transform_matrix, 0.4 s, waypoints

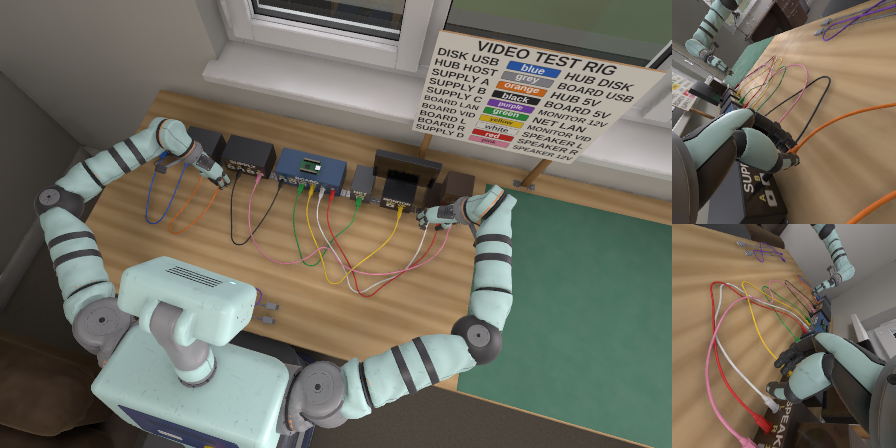R 597 -384 863, 6 0 -100, -1 100 0, 20, tips 13 23 104, 20 56 105, 6 56 106. L 585 220 819, 1 0 -100, 12 99 0, 5, tips 12 -29 105, 20 -46 105, 6 -47 106. Base. Camera 175 -255 1792, 36 11 -93, 27 -96 -1
right matrix: -0.998 -0.010 0.064 0.597 -0.010 1.000 0.000 -0.384 -0.064 -0.001 -0.998 0.863; gripper: 0.020; thumb: 0.013 0.023 0.104; index: 0.020 0.056 0.105; middle: 0.006 0.056 0.106
left matrix: -0.992 0.124 0.008 0.585 0.124 0.992 -0.004 0.220 -0.009 -0.003 -1.000 0.819; gripper: 0.005; thumb: 0.012 -0.029 0.105; index: 0.020 -0.046 0.105; middle: 0.006 -0.047 0.106
base: 0.000 0.000 0.000

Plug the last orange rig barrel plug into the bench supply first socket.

right matrix: -0.998 -0.010 0.063 0.598 -0.010 1.000 -0.001 -0.384 -0.063 -0.002 -0.998 0.863; middle: 0.006 0.056 0.105
left matrix: -0.997 0.068 0.021 0.603 0.068 0.998 0.001 0.223 -0.021 0.002 -1.000 0.797; gripper: 0.000; thumb: 0.015 -0.051 0.096; index: 0.018 -0.036 0.101; middle: 0.005 -0.037 0.100
